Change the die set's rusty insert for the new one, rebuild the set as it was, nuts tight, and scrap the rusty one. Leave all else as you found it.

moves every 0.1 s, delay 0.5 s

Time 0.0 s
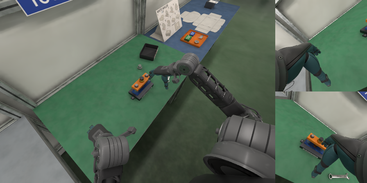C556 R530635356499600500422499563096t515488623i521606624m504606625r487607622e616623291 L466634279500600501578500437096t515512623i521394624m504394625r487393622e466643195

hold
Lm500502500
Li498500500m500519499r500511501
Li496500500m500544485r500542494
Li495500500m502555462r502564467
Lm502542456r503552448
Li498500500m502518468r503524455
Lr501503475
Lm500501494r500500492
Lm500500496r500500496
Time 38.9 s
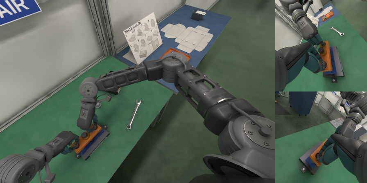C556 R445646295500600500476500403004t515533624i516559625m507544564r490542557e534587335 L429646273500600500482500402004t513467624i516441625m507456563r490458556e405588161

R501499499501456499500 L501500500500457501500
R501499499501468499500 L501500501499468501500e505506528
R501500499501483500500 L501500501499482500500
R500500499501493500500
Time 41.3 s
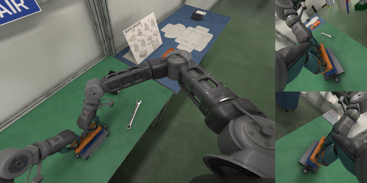C556 R445645295500600501431501428010t517529624i516563625m507545563r490542556e544584339 L429645273500600500431500428011t515472625i515435626m507456570r490460564e406593168

R500500501500547501500m500497505r500499506e499541488 L500500499500548500500e509488545
R499500502500552501500t499500500i499501500m499500505r500499505 L500500501500552501500
R499499502501554500500m499500505r500500504 L499500501500554501500e516487546
R499500501501549500500 L500500500499549501500e515485538
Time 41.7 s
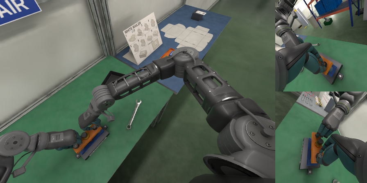C556 R445645294501600500404501472010t516529624i516563625m507545565r490541558e549586340 L429645273500600501403500475011t515471624i515435626m507456573r490460565e408594181

R500500500501538500500m500500502 L500500499499538501500e510479528
R500500500501524500500e479503492 L499500500500524501500
R500500500501511499500 L499500500500511500500e502490507
R500500500500503499500
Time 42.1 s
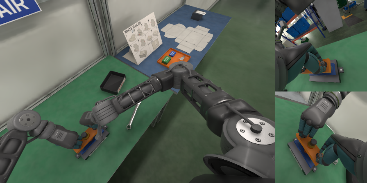C556 R445646295500600500409500542010t515529624i515565625m506543572r490540565e545600335 L429645273501600501411500546011t515472625i515435626m507456574r490460566e413590200

hold
hold
hold
R500500500500499500500t500504500i501496500 L500500500500499500500t500494500i501506500
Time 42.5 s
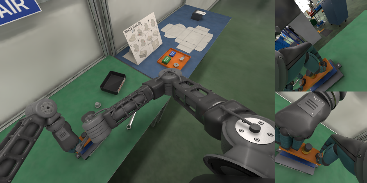C556 R445645295500600501432499573010t515529624i515565625m506543574r490540566e536602331 L429645273501600500435500576011t515472625i515435626m507456574r490460566e416583207

R500500500500498500500 L500500500500498500500
R500500500500497500500t500504500i500496500 L500500500500496500500i501506500
R500500500500495500500t500504500i500496500 L500500500500495500500t500497499i500504499
R500500500500491500500t500502499i500497499 L500500500500492500500t501490497i502510496m500500498r500499498
R500500500500486500500t500508497i501491497m500500498r500500498 L500500500500486500500t502484495i503516494m500500497r500500497
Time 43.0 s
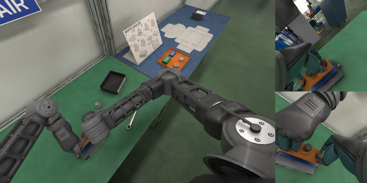C556 R445645295500600500431500573009t515529624i515565625m506543574r490540566e536602331 L429645273501600500435500576009t515471625i515437626m507456574r490460566e416583208

R500501500500474500500t501514495i502485494m500500497r500500497 L500500500500474500500t502482494i503517493
R499500500500463500500t501515495i503484494m500500497e525485513 L500500500500463500500i502517494m500500497r500500497e487504474
R500500499500455500500t501515495m500500497r500500497 L500500500500455500500t503483494m500500497r500500497
R500500499499452500500m500500497r500500497e521480511 L500500500500452500500t504483494m500500497
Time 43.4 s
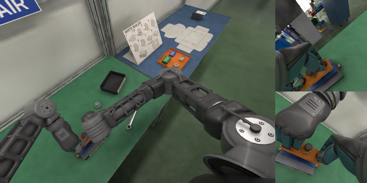C556 R445645295500600500426500567005t515532624i515562626m506543574r490540566e538602332 L429645273501600500429500571005t515468625i516440626m507456574r490460566e415583206

R500500499499454500500m500500497e512471511 L500500500500455500500m500500497r500500497
R500500499499457500500m500500497r500500497e501462510 L500500500500459500500
R500500499499460500500e494464507 L500500500501461500500m500500497r500499497
R500500499499462501500m500500497r500501497 L500500500501462500500
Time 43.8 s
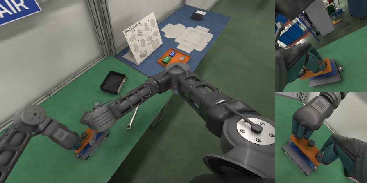C556 R445646295501600501403500524003t515533624i516560625m506543571r490540563e547597336 L429645273500600500404500529004t514467624i516441625m507456570r490460561e411585196

R500500499499463501500 L500500500500463500500m500500497r500499498
R500500498499463500500 L500500500500463500500e496492473
R500499498500462500500i502486495m500501498r500501499 L500500500500463500500
R500500498500461500500 L500500500501462500500m500499498r500498499
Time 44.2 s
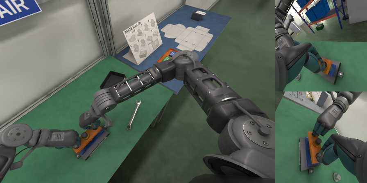C556 R445646295501600501407501463003t515533624i516560625m506543567r490540559e548583340 L429645273500600500405500467004t515467624i516441625m507456567r490460558e406586180

R500500499499461500500 L500500500501462499500e498488484
R500499499499462500500t501516495m500501499r500501499 L500500500500463499500e499495487
R500499499500463500500 L500501500500463499500e503516491
R501500498501460500500 L501501500500460500500e507535492
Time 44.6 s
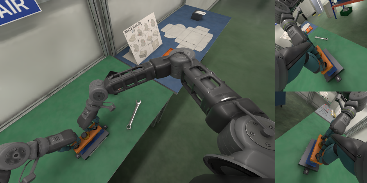C556 R445646295500600500439500421004t515533624i516560625m507544565r490541557e543585339 L429646273499600500436499423004t515468624i516441625m507456564r490459556e404584168

R501500498501455500500 L500501500500455500500e510542499
R501500499500451499500 L500501500500451500500t506482494i503515494
R500500499500449499500e457493473 L500500500500448500500
R500500499500453500500 L500500500500452501500
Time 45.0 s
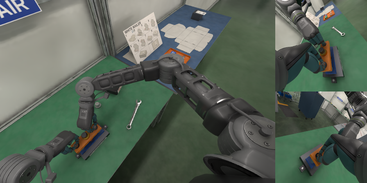C556 R445645295499600500489499401004t516533624i516559625m507545563r490543556e531587334 L429645273500600500484500401005t514468624i516442625m507455562r490457556e404583162

R501500499501462500500 L500500500500462501500
R501500499501475499500 L501500500499476500500
L501500500499489500500
hold
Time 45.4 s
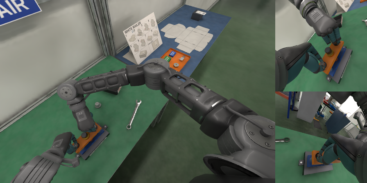C556 R445645295500600499554499416004t516533624i516559625m507545563r490543556e515586325 L429645273501600500550500413005t514468624i517442625m507455562r490457556e407597165

hold
hold
R501500499501504500500t499508498i501493498 L500500501499505500500t503491498i500508498
R501500499501511500500t500499500i500499500 L500500501499512500500t499500500i500501500
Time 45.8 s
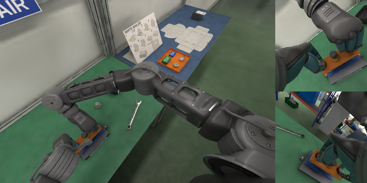C556 R445645295500600499581499442004t517533624i516559625m507545563r490543556e508585320 L429645273500600500579500438005t514468624i517441625m507455562r490457556e409601173

R501500499501524500500t500498500i500502500e514502512 L500501501499523500500t500502500i500498500
R500500500500535500500i500502500 L500501501499535499500t500503500i500496500
R500500501500543500500 L500501500499544499500
R501501501500547500500e537504524 L500501499500549499500i500498500e493478477
R501501500500546499500 L500500499501547500500
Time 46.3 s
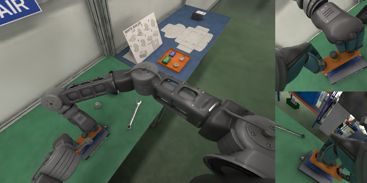C556 R445645295500600500579500439005t517532624i516560625m507545563r490543556e509585321 L429645273499600500576501435005t514468624i516441625m507455562r490457556e409600172

R501500500500542499500 L499499500501543500500m500500501r500501501e493473496
R500500500500539500500 L500500500500541499500t501500500i500499500m500501505r500502505e493472506
R500500500500537501500 L499499501500539499500i499499500m500502507r500503506
R500500500500536500500e530494512 L500499500500538499500i499499500m499501508r500502507
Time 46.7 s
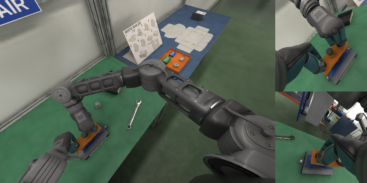C556 R445645294500600500538500407010t516529624i516562625m507545563r490543556e521587329 L429645273500600499532499405011t514472625i516437626m507455562r490457556e406594162

R501500500500537500500 L501500500500538500500m500502504r500501505
R500500500500538500500 L500500500500539500500m500501503
R500500500500538500500t501502499 L500500500500541500500m500500502
R500500500500538500500 L500500500500540500500
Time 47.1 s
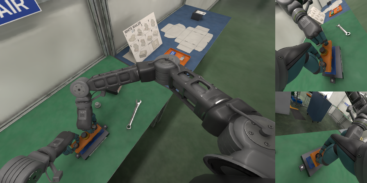C556 R445645295500600500478500402009t516529624i516562625m507545563r490543556e535587336 L429645273499600500470500404010t514471624i516436626m507456565r490458558e404585163

R500500500500537500500e512497503 L500500500500539500500r500500501
R499500500500537500500t500500501e511514500 L500500500499538500500m500499502
R499500500500540500500t500499501e508533495 L500500500500541501500
R499500501500545500500e503542490 L500500500500545501500e511494542
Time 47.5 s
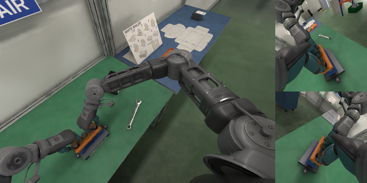C556 R445646295500600501431501428009t516529624i516562625m507545563r490543556e545583340 L429645273500600501424500435010t515472625i515436626m507458571r490460565e405588172

R500500501500549501500 L500500499500550500500
R500500501501552500500 L499500500500553500500
R500500502501547500500 L500501500499548501500e516490536
R500499501501537500500 L500500500499537501500e511483526
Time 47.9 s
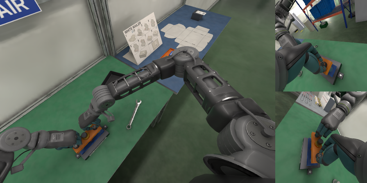C556 R445646295501600500404501473008t517530624i516562625m507545563r490543556e549588339 L429645273500600501401501486011t515472624i515436626m507457573r490460565e408589187

R500500500501524500500 L499500500500523501500
R499500500500511500500 L499500500500510500500e503493508
R500500500500503500500m500500501r500500501 L500500500500503500500
Rt499500500i499501500m500498504r500499505
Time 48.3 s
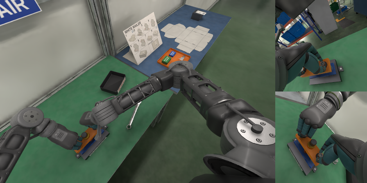C556 R445646295500600500409500542009t517530624i516563625m507545563r490543556e543600334 L429645273501600501417501555011t515472624i515436626m507456574r490460565e415586204

Rt499499500i499502500m500497506r500497506
Rm500499505r500498507
Rt499505500i500497500m500500508r500499506 Lt500494500i500505500
R500501500500499500500 L500500500500499500500
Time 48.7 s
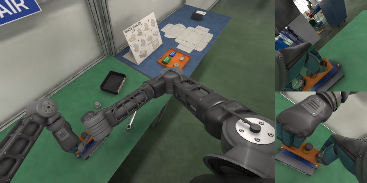C556 R445646295500600500425500566009t517530624i516562625m507545563r490543556e538602332 L429645273501600500436501577011t515472624i515436626m507456574r490460565e416582208

R500501500500498500500t499505500 L500500500500497500500i500506500
R500500500500495500500t500500499 L500500500500494500500t500499499i500503499
R500500500500490500500t501507498i501495499 L500500500500490500500t501492497i502509497m500500499r500500499
R500500501500479500500t501513496i502489496m500500497r500500497 L500500500500480500500t502486495i503514494m500500497r500500497
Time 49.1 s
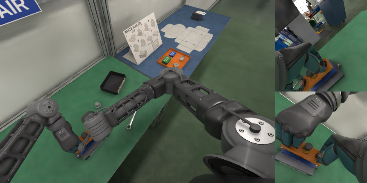C556 R445646295500600500425500566009t516529624i515564625m507543568r490540563e538602332 L429645273501600500436500577011t515471624i515436626m507456574r490460565e416582208

R500500500500467500500t502518494i503484494 L500500501500468500500t502482494i503517493e489503479
R500500500500457500500t501517494m500500497r500500497 L500500500500457500500i502516494m500500497r500500497
R500500499500452500500m500500497r500500497e521480512 L499499500500451500500t503483495m500500497r500500497
R500500499499454500500m500500497e510469511 L500499500500453500500m500500497
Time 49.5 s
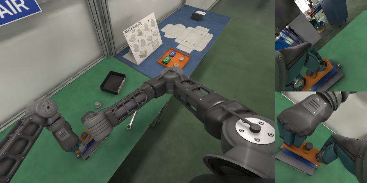C556 R445646295500600500422500562006t515532625i515562625m507543574r490540566e540602333 L429645273501600500431500573006t515468625i515439626m507456574r490460565e415583206

R499499499499458500500t501516495m500500497r500500497e502468509 L500499500500457500500m500500497r500500497
R499499500499460500500m500500497r500501497e496476505 L500500500500459500500
R500500499499461500500 L500500500501460500500m500500497r500499497
R500500499499461500500m500500497r500501497 L500500500501461500500e493494466
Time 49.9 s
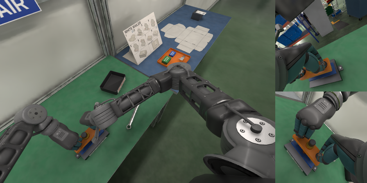C556 R445645295500600501401500516003t516534624i516560625m507543571r490540563e549595337 L429645273500600500405500530004t514467624i516441625m507456571r490460562e410585194

R500499499500461500500 L500500500500461499500
R500499499500461501500m500500497r500501498 L500500500500461499500t504482494i502514495m500500497r500499499e496486474
R500500499499460500500 L500500500500460500500
R500500499499461500500 L500500500501461500500e497480482
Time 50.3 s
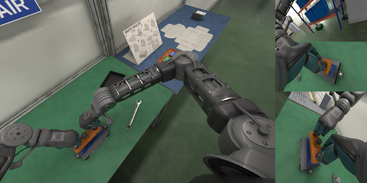C556 R445646295500600500410500457003t515534624i516560625m507543567r490541559e548586340 L429645273499600500405499468004t514467624i516441625m507456567r490460559e405585179

R500499499500463500500m500502499r500501500e470504489 L500500500501463500500m500499499r500499499e499492487
R500499499500465500500 L501500500500465500500e501510489
R500500499500463500500 L501501500500463499500e504528491
R500500499500460500500 L500501500500459500500e507540496
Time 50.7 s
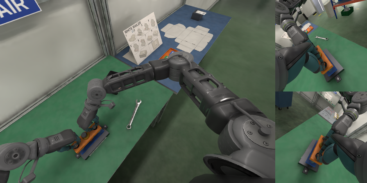C556 R445646295500600500446500416003t516534624i516560625m507544564r490542556e540589337 L429646273500600500437499422004t514467624i516441625m507456564r490458557e403580167

R501500499501457500500 L499500501500455500500e508539504
R501500499501452500500 L499500501500450500500t506482494
R500500499501450499500 L500500500500449500500
R500500499501458499500e469491478 L500500501500457501500
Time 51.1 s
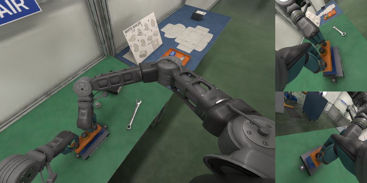C556 R445645295499600499496499400004t516533624i516560625m507545563r490543556e528589332 L429645273499600500486500401004t513467624i516441625m507455563r490457556e404582162

R501500499501470499500e480488486 L500500501500469501500
R501500500501484499500 L500500501500483501500
hold
L500500501499499500500
